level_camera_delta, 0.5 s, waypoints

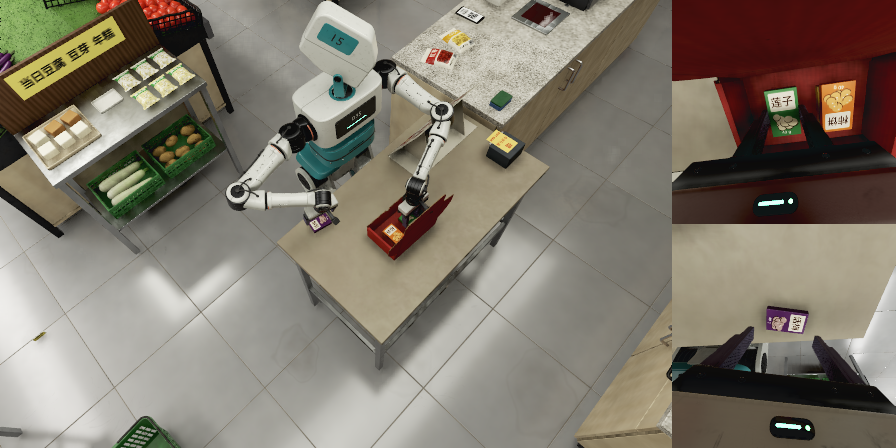R -190 1583 906, -16 95 28, -87 0 -50, 110. L 193 1626 892, 0 100 0, -74 0 -67, 54. Base. Camera 1664, -7 88 48, 100 8 0

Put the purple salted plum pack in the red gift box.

R500506500499500500500 L500500502500500499513 B500500500
